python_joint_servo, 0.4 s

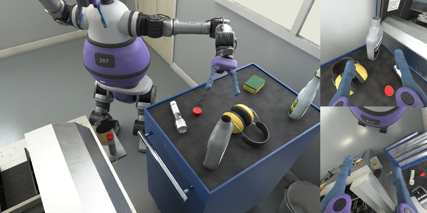R joints 143 2 -91 81 -37 99 -98, 303 56 1254, 0 0 -100, 0 100 0, 100. L joints 94 104 -74 103 86 -47 -154, 473 630 1151, 89 11 -45, 25 -93 26, 100. Torso joints 197. Camera 1166 556 1746, -67 -16 -72, -24 97 1
right.servo_j([2.502, 0.041, -1.590, 1.408, -0.650, 1.720, -1.709])
right.gripper.move(0.100)
left.servo_j([1.644, 1.820, -1.292, 1.803, 1.494, -0.818, -2.696])
left.gripper.move(0.100)
torso.move(0.197)

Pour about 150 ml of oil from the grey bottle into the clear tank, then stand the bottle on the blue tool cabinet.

left.servo_j([1.585, 1.702, -1.317, 1.732, 1.321, -0.677, -2.789])
